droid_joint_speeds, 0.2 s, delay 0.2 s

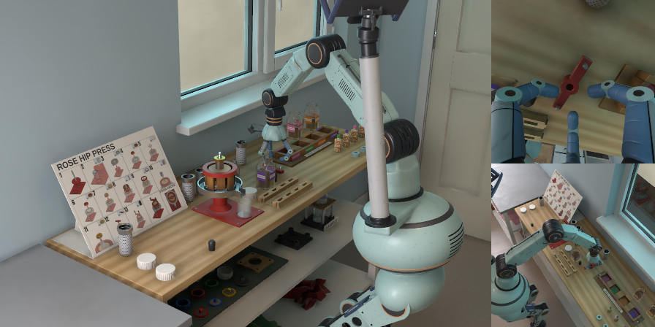R joints 17 39 88 4 44 81, 511 -162 47, 0 0 -100, -19 -98 0, 46, tips 0 -31 133, 27 16 133, -27 15 132. Torso joints 240. Base. Camera -819 1816 1041, 55 -74 -39, -80 -60 1

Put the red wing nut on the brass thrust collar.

[-0.01, 0.14, -0.02, 0.01, -0.12, 0.00, 0.67, 0.000, 0.000, 0.000, 0.000, 0.000, 0.000, 0.000, 0.000, 0.000, 0.000, 0.000, 0.000, 0.00]
